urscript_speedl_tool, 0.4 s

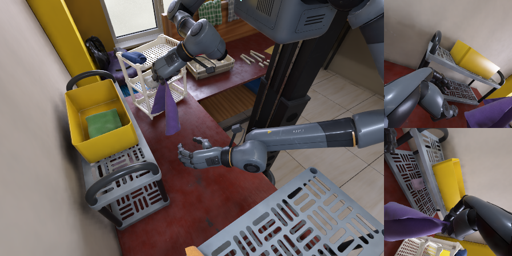R -116 400 588, -33 80 51, -84 0 -55, 0, tips 16 37 125, 24 53 126, 6 52 125, -13 48 121. L -26 527 388, -49 38 79, 83 -7 55, 39, tips 17 -19 124, 26 -74 125, 6 -74 125, -15 -74 122. Base. Camera 743, -2 75 66, 100 3 0

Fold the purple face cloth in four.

speedl(in_tool([0.000, 0.000, 0.000, 0.00, 0.00, 0.00]), a=5) # right
rq_move(255) # right
set_thumb([0.000, 0.000, 0.000]) # right
set_index([0.000, 0.000, 0.000]) # right
set_middle([0.000, 0.000, 0.000]) # right
set_ring([0.000, 0.000, 0.000]) # right
speedl(in_tool([0.000, 0.000, 0.000, 0.00, 0.00, 0.00]), a=5) # left
rq_move(150) # left
set_thumb([0.000, 0.000, 0.000]) # left
set_index([0.000, 0.000, 0.000]) # left
set_middle([0.000, 0.000, 0.000]) # left
set_ring([0.000, 0.000, 0.000]) # left
set_base([0.000, 0.000, 0.000])
